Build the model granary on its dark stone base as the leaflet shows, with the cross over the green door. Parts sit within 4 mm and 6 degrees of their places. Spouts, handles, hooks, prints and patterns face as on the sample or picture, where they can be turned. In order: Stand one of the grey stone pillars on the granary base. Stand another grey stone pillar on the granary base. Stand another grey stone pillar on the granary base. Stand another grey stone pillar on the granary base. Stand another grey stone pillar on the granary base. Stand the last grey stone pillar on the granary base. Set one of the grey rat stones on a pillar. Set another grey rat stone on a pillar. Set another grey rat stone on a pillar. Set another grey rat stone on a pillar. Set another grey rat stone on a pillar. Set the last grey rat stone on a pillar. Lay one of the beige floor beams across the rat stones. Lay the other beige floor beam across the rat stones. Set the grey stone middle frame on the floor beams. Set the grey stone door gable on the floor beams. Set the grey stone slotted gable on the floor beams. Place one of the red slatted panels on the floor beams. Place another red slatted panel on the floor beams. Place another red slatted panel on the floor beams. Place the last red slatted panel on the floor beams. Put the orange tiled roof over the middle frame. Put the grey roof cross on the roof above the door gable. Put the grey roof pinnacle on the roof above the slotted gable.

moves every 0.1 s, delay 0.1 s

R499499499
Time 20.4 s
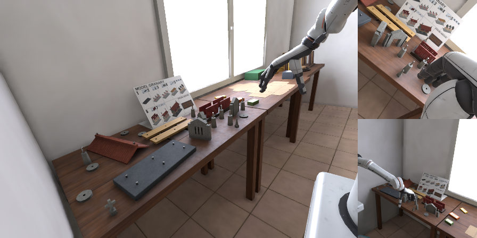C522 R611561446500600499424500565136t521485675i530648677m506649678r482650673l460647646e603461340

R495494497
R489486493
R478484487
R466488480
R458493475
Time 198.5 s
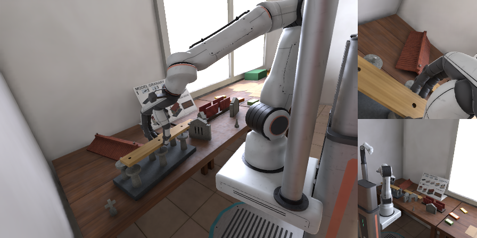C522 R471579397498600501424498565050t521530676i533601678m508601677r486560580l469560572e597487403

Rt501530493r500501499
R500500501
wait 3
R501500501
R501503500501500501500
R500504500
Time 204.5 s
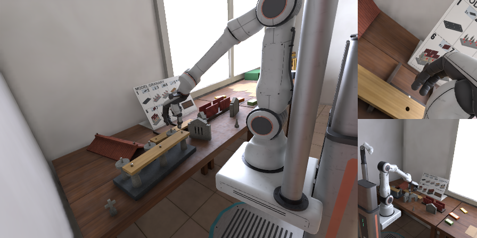C522 R480600475498600501431498572065t521523677i534609678m509609678r486557594l470556584e575483396

R501517499
R501511499
R501506500
R500501500
hold
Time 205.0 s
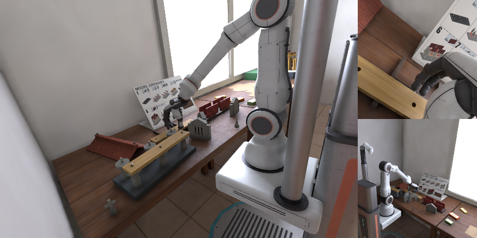C522 R480607475498600501431498572065t521523677i534609678m509609678r486557594l470556584e572483398

hold
R501500500t501503500i500497500m500497500
R501501501t501505500i500495500m500495500
Rt500505500i500495500
Rt500504500i500495500m500495500
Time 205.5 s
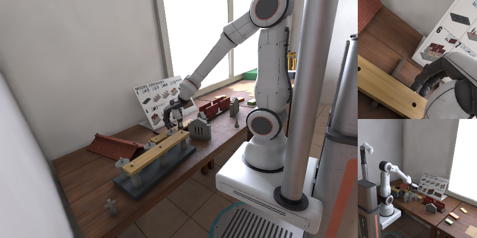C522 R480607475498600501431498572058t521526677i534605678m509605678r486557594l470556584e571483399

Rt500504500i500495500m500495500
Rt500499500i500499500m500499500
Rt501511498i499495499m500496499r500500498l500500499
Rt502523495i499490498m500491497r500500496l500500496
Rt502532492i499485496m500487495r500500496l501501496
Rm500487496r500500496l501501496
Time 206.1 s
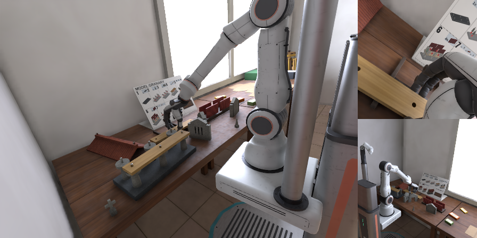C522 R480607475498600501431498573051t522530676i534602678m509602678r486557591l470556582e571483399

Rt502531493i498484497m499485496r500500496l501501497
R500498500i498484497r499500496l501501497
R500491499r499501496l500501497
R500481499t503531492r500501496l500501497
R500469497
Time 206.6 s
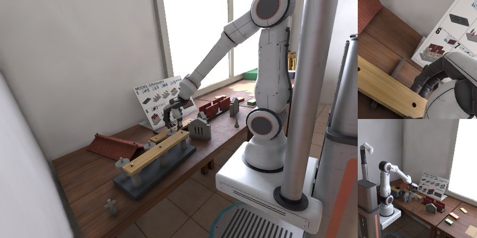C522 R480605475498600501431498573050t521530676i534601678m509602678r486557585l470558576e572483398

R498461492m500485495r500501497l500501497
R495458483500499500500
R492461475500498500500r499502498l500501498
R489468466500498500500
R487476459499498500500
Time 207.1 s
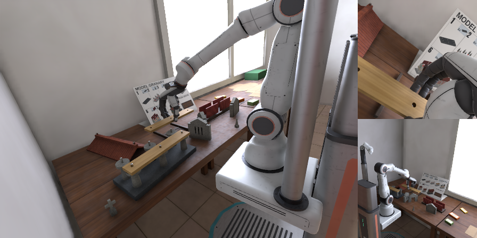C522 R477585466498600503430496571050t521530676i534601678m509602678r486559581l469559573e583484390

R486483455499498500500r500502498
R485487454499497500500
R485489453
R485490453498498499500
R484490453498497500500
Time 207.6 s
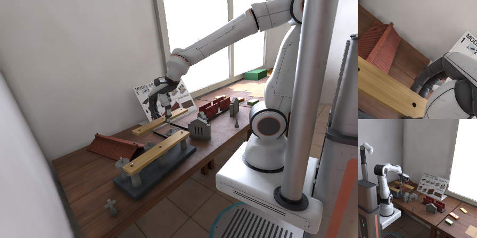C522 R469576442498600503428496569050t521530676i534601678m509602678r486561579l469560572e593486390

R484490453
R485490454499498500500
R485492454499497499500
R486502456
R488513463498498500500
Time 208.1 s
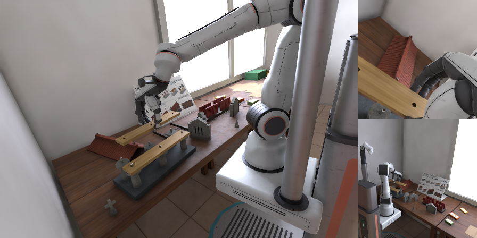C522 R460571417498600503425496566050t521530676i534601678m509602678r486561579l469560572e592485397

R493520477
R498520491
R500513499
hold
hold
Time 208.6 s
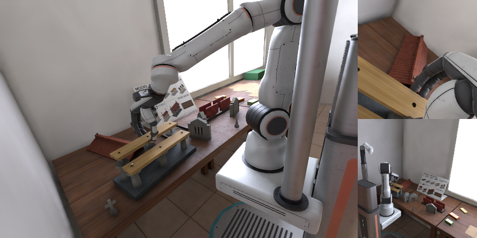C522 R457580408498600502424497565050t521530676i534601678m509602678r486561579l469560572e585484398

hold
R501501501
R501503501
R501504501500501501500
R501504501t504531492m499485495
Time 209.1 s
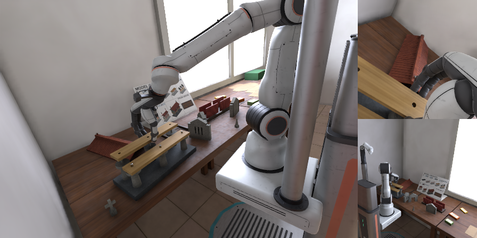C522 R458581408498600501424497565050t521530676i534601678m509602678r486561579l469560572e585484398

R501504500
R501504500
R501503501
R500503501
R500504501
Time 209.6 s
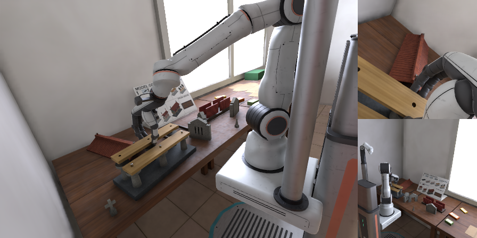C522 R458583408497600501425497566050t522530676i534601678m509601677r486561579l469560572e585484398

R501504500
R501504500
hold
R501499501
hold
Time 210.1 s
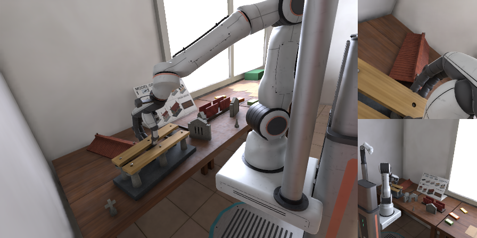C522 R457585408497600501425497566050t522530676i534602678m509601677r486561579l469560572e584484398

hold
hold
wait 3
R501501501501500500500
R501503501
hold
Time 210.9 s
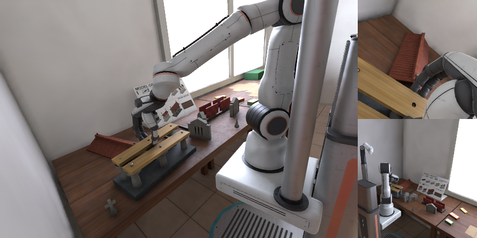C522 R458584408497600502425497566050t522530676i534602678m509601677r486561579l469560572e584484398

hold
hold
R501501500500499500500
R501500500500498500500t501531492
hold
R501500501501499501500
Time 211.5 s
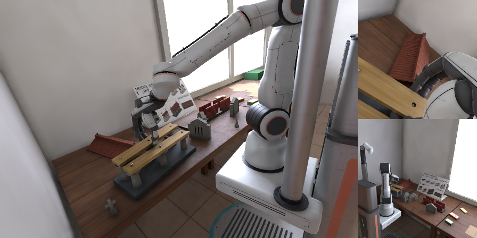C522 R457585408498600502423497564050t522530676i534602678m509601677r486561579l469560572e584484398

hold
hold
R501500501500500500500
R501501501499500501500
R501501501498500502500
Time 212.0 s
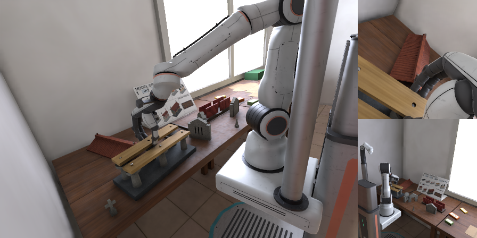C522 R457585408497600502423496564050t522530676i534602678m509602677r486561579l469560572e584484398

hold
R501501500
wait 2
Rt500517497i499491498m500492498
R501500501t500502500i500499500m500499500
Rt500499500i500501500m500501500
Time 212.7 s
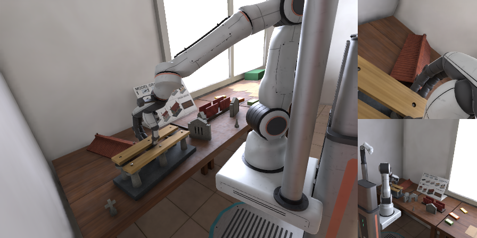C522 R458585408496600501423497564051t522530676i534602678m509602678r486561579l469560572e585484398

Rt500498500i500501500m500501500
Rt500498500i500501500m500501500
R501499500t499497500i500502500m500502500
R501496500t499493500i500506499m500506499r500499502l500499502
R500491500t499492500m500505499r500497509l501497507
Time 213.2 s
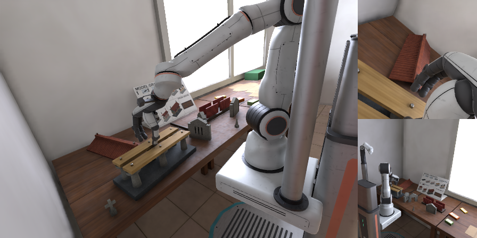C522 R458584409496600501423497564055t523529676i534606679m509605678r486561579l469560572e585484398

R500486500t499494500i500503500m500503500r500499507l500498505
R500484500t499499500r500499504l501498507
R501490500t500501500i500499500r500497505l501499506
Rt500502500r500498507
hold
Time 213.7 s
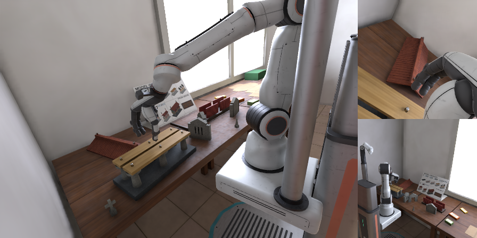C522 R458579408496600501423496564066t521523676i534609678m509610678r486557589l470556583e587484398

Rl500500501
R501498502t500502500i500498500m500497500
R502491508500499500500t500508500i500492500m500492500
R505484517500497500500t500511500i500488500m500488500
R509487531500493500500t500511500i500490500m500490500
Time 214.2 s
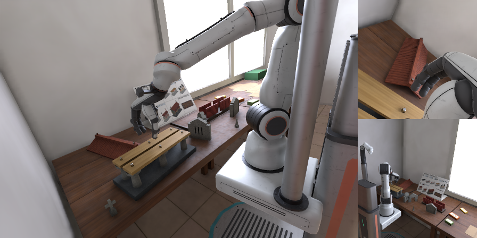C522 R458576411496600501422496563055t522528676i534604678m509604678r486557593l469556584e588484398

R513496541500490500500t500502500i500496500m500495500
R515500542500489500500t500502500i500498500m500498500
R515500538501489500500t500499500
R516501534501490500500t500499500
R517501533501490500500t500501500
